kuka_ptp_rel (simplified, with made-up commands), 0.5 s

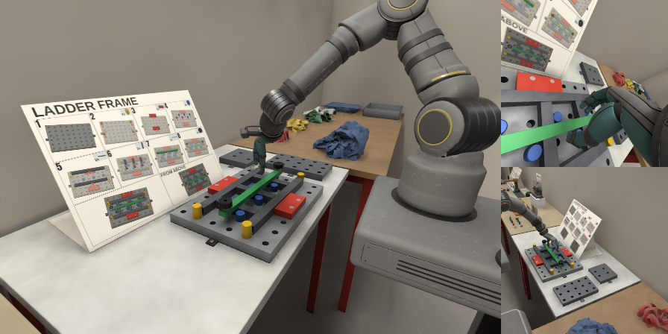R joints 42 34 53 121 92 -54 -61, 481 -39 101, 0 -1 -100, 64 -77 1, 46, tips 12 10 105, 20 69 106, 6 69 105. Torso joints 590. Base. Camera 141 614 388, 46 -81 -37, -86 -51 3

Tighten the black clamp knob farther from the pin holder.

PTP_REL {A1 2.03, A2 -1.72, A3 3.56, A4 3.92, A5 -6.34, A6 10.27, A7 -9.80}
GRIP(45.2)
